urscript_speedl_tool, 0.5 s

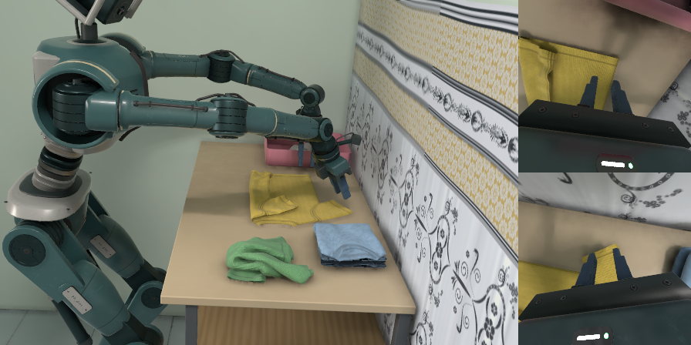R 263 587 1386, 43 88 20, 42 0 -91, 30. L 181 584 1592, 0 100 0, 100 0 5, 26. Base. Camera 646, 2 37 93, 100 -6 0

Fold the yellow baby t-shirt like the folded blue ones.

speedl(in_tool([0.004, 0.005, 0.034, 0.02, 0.04, -0.02]), a=5) # right
rq_move(185) # right
speedl(in_tool([0.014, 0.003, 0.037, 0.00, 0.00, 0.00]), a=5) # left
rq_move(195) # left
set_base([0.000, 0.000, 0.000])
